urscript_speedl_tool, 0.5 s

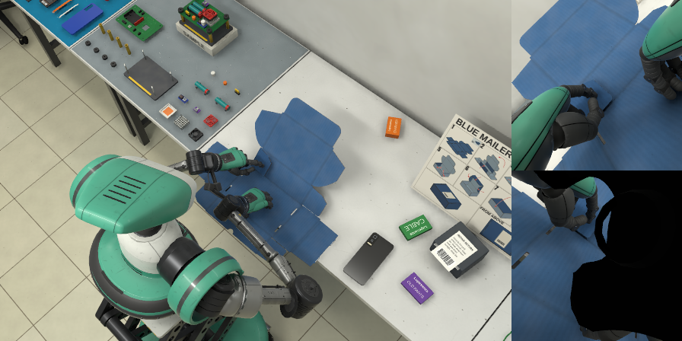R -129 1682 790, 1 100 1, 70 -1 72, 50, tips 14 14 124, 21 80 125, 4 79 125, -12 80 122, -28 82 109. L -160 1673 918, 20 98 9, -87 22 -44, 0, tips 33 -78 95, 28 -112 121, 5 -40 64, -10 -37 59, -22 -38 54. Base. Camera 1699, -6 87 48, 100 7 0

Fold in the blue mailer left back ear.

speedl(in_tool([0.000, 0.000, 0.000, 0.00, 0.00, 0.00]), a=5) # right
rq_move(105) # right
set_thumb([0.002, 0.000, 0.000]) # right
set_index([0.000, 0.000, 0.000]) # right
set_middle([0.001, 0.002, 0.000]) # right
set_ring([0.000, 0.000, 0.000]) # right
set_little([0.000, 0.000, 0.000]) # right
speedl(in_tool([-0.109, 0.057, -0.074, -0.12, 0.09, 0.53]), a=5) # left
rq_move(255) # left
set_thumb([0.000, 0.000, 0.000]) # left
set_index([0.001, 0.004, 0.002]) # left
set_middle([0.000, 0.000, 0.000]) # left
set_ring([0.000, 0.000, 0.000]) # left
set_little([0.000, 0.000, 0.000]) # left
set_base([0.000, 0.000, 0.000])
